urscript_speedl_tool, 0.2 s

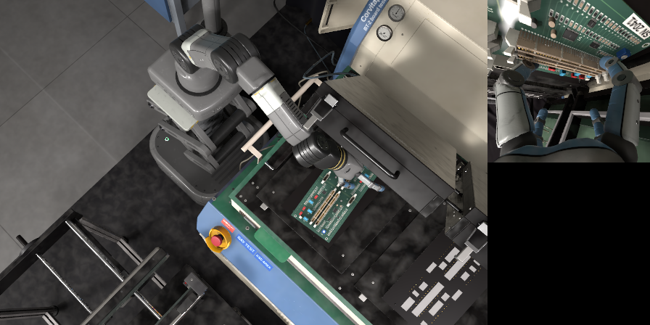R 323 1182 320, 73 68 -3, 59 -61 53, 111, tips 0 -62 123, 64 0 123, 0 63 123, -63 0 123. Camera 1658, 0 96 28, 100 0 0

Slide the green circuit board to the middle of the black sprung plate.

speedl(in_tool([0.000, 0.002, 0.000, 0.01, 0.00, 0.02]), a=5)
rq_move(26)
set_thumb([0.000, 0.000, 0.000])
set_index([-0.006, 0.000, 0.002])
set_middle([0.000, 0.000, 0.000])
set_ring([0.000, 0.000, 0.000])
